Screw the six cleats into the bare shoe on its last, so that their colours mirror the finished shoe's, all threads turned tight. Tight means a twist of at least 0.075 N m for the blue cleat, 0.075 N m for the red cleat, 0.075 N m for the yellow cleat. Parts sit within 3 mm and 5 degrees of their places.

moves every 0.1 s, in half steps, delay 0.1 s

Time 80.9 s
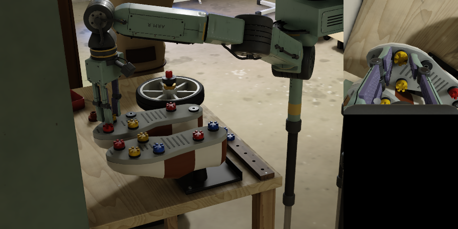C526 R453648570500600500551500586031e541606578

R500500500500450500500
R500500498500476500500
hold
hold
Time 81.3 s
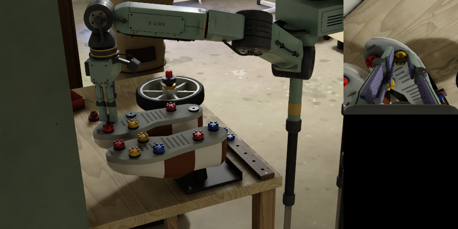C526 R453648571500600500521500598023e541604579

R500500500500500500500
R500500500500500500494
R500500500500518500500
R500500500500548500500
R500500500500576500500
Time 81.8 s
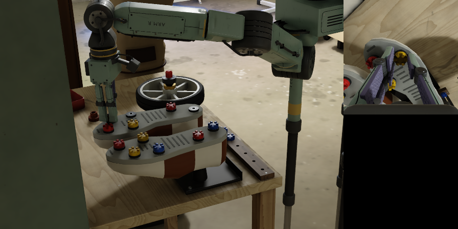C526 R453648571500600500536500593023e541605578

R500500500500598500500
R500500500500608500500
R500500500500612500500
R500500500500614500500
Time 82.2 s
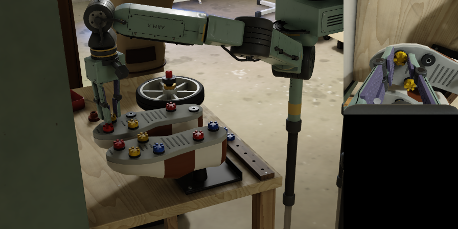C526 R453648571500600500585500553023e541607577

R498500500500612500500
R498500500500614500500
R498500500500614500500
R498500500500614500500
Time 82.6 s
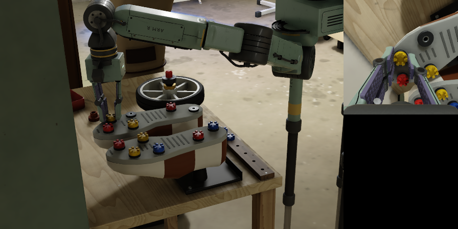C526 R453648570500600500597500475023e540610576

R498500500500614500500
R498500500500614500500
R498500500500614500500
R498500500500612500500
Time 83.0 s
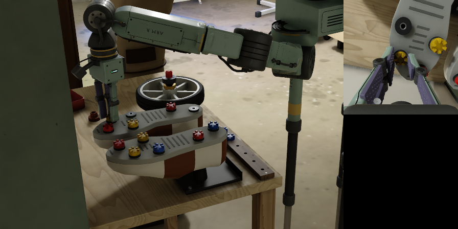C526 R453648570500600500548500413023e539613575

R498500502500614500500
R498500502500614500500
R498500502500612500500
R500500502500614500500
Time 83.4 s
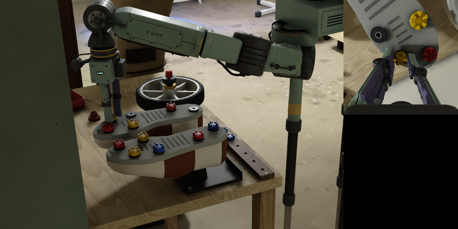C526 R453648570500600500470500405023e538616574

R500500502500614500500
R500500502500614500500
R500500502500612500500
R500500502500612500500e500500500
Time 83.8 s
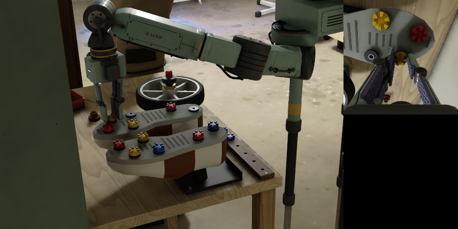C526 R453648570500600500410500457023e538618573

R500500502500614500500
R500500502500614500500
R500500500500616500500
R500500500500612498500
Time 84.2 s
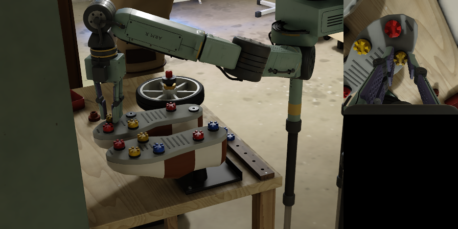C526 R453648570500600500407500536023e537618573

R500500500500614498500
R500500500500606500500
R500500500500592500500
R500500500500564500510
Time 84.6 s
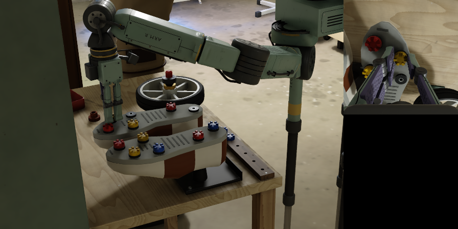C526 R453648570500600500460500591023e537620573

R500500500500526500508
R500500500500488500500
R500500500500452500500
R500500500500424500500
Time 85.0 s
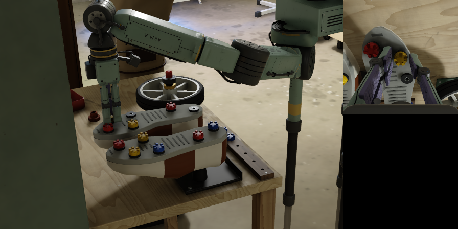C526 R453648570500600500470500595031e537620573

R500500500500404500500
R500500500500396500500
R500500500500396500500
R500500500500400500500
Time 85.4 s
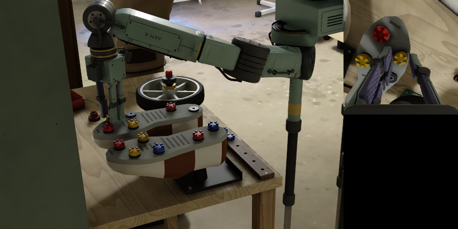C526 R453648571500600500416500555031e537619573

R500500500500412500500
R500500500500434500488
R500500500500464500500
R500500498500486500500
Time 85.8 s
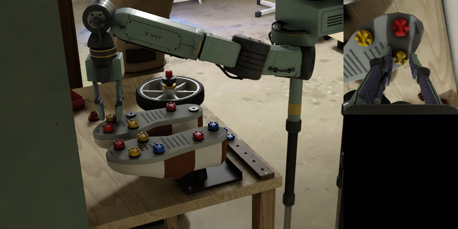C526 R453648571500600500400500502028e537618574

hold
hold
hold
R500500500500500502494
hold
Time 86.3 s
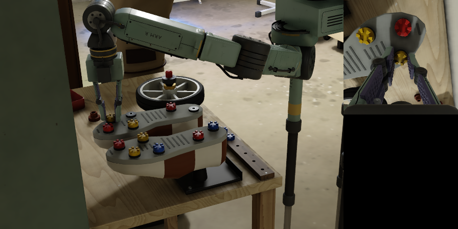C526 R453648571500600500400500499023e537618574

R500500500500502500500
hold
hold
R500500500500528500500
